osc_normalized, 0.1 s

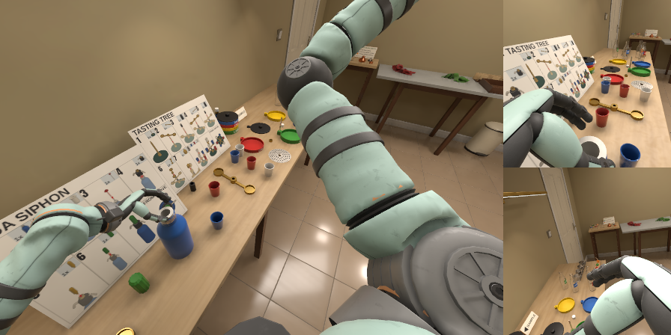R 500 -579 618, 80 24 -56, 29 -96 1, 81, tips 13 -10 103, 18 89 104, 3 90 105. L 475 -26 218, -20 -69 -70, -95 32 -4, 50, tips 12 -8 104, 18 -70 105, 3 -70 106. Base. Head -32 39. Camera 100 -46 645, 62 -41 -67, -52 -85 3

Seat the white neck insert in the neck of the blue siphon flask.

[0.000, 0.000, 0.000, 0.000, 0.000, 0.000, -1.00, 0.000, 0.000, 0.000, 0.000, 0.000, 0.000, 0.000, 0.000, 0.000, 0.008, 0.018, 0.016, 0.025, -0.014, 0.000, -0.25, 0.000, 0.000, 0.000, 0.000, 0.000, 0.000, 0.000, 0.000, 0.000, 0.000, 0.000, 0.000, 0.000, 0.000]
